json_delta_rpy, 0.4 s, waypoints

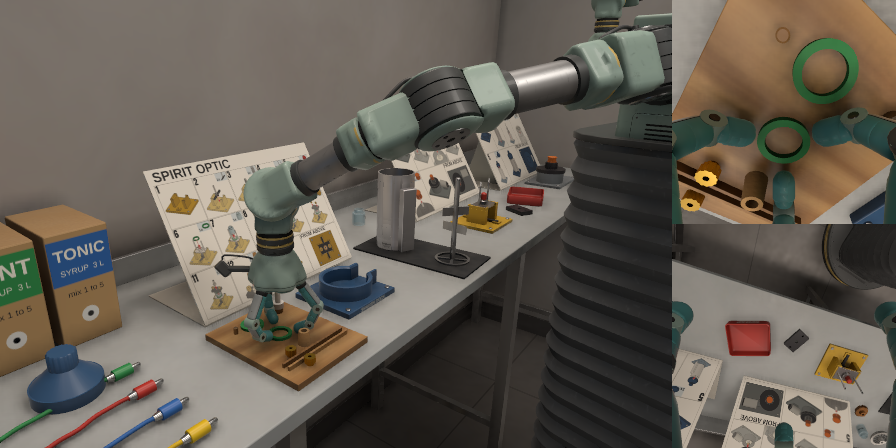R 394 -380 372, 0 0 -100, 0 100 0, 142, tips 0 -82 147, 71 41 147, -71 41 147. L 341 713 18, -1 0 -100, 98 -19 0, 46, tips 0 31 132, 27 -16 132, -27 -16 133. Base. Camera -306 1088 458, 75 -58 -32, -61 -79 -1

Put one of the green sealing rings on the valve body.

{"right": {"position": {"x": -0.5, "y": -0.2, "z": 0.1}, "rotation": {"roll": 0.1, "pitch": 0.0, "yaw": 0.0}}, "left": {"position": {"x": 0.2, "y": 0.7, "z": -4.2}, "rotation": {"roll": 0.1, "pitch": -0.6, "yaw": -0.1}, "grip": 0.33, "thumb": {"thumb_x": 0.0, "thumb_y": -0.1, "thumb_z": 0.0}, "index": {"index_x": 0.1, "index_y": -0.2, "index_z": -0.1}, "middle": {"middle_x": -0.1, "middle_y": -0.4, "middle_z": -0.1}}}
